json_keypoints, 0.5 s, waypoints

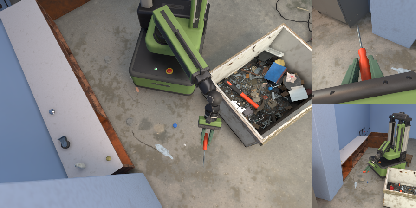R 654 346 398, 75 4 -66, 6 -100 1, 26. Camera 831 216 1499, -29 -16 -94, -23 97 -9
{"arm": {"points": [563.6, 341.7, 477.5, 652.5, 369.0, 398.2, 655.1, 323.4, 398.6]}}

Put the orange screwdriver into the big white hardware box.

{"arm": {"points": [450.5, 480.9, 475.3, 523.9, 530.4, 393.6, 533.1, 512.6, 393.6]}}
